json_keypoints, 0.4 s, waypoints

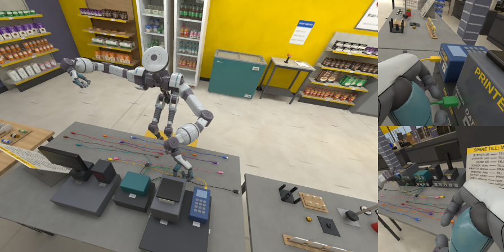R 445 -520 344, -21 74 -65, 96 26 0, 8, tips 24 38 133, 26 78 136, 9 55 93. L 988 473 116, 67 3 -75, 4 -100 0, 13, tips 25 -35 133, 26 -82 135, 9 -54 91. Base. Camera 1442 536 1013, -74 -10 -67, -20 98 9
{"right": {"points": [469.5, -608.7, 421.4, 431.6, -524.1, 344.0, 458.2, -516.8, 343.8], "thumb": [24.3, 38.3, 133.0], "index": [26.2, 78.0, 135.5], "middle": [8.7, 54.6, 92.7]}, "left": {"points": [908.2, 470.1, 205.1, 988.7, 456.8, 115.7, 987.5, 489.7, 115.8], "thumb": [24.5, -34.7, 133.3], "index": [25.8, -81.8, 134.8], "middle": [8.7, -54.1, 91.5]}, "base": [0.0, 0.0, 0.000]}

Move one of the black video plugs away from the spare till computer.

{"right": {"points": [468.3, -608.6, 421.7, 431.4, -523.8, 344.1, 457.4, -516.7, 344.1], "thumb": [24.4, 38.4, 133.0], "index": [26.1, 77.9, 135.5], "middle": [8.7, 54.7, 92.8]}, "left": {"points": [878.1, 473.8, 246.3, 957.3, 460.4, 155.7, 956.1, 493.5, 155.8], "thumb": [24.5, -34.7, 133.0], "index": [25.5, -81.6, 135.2], "middle": [8.7, -54.3, 92.8]}, "base": [-0.4, 0.3, 0.001]}
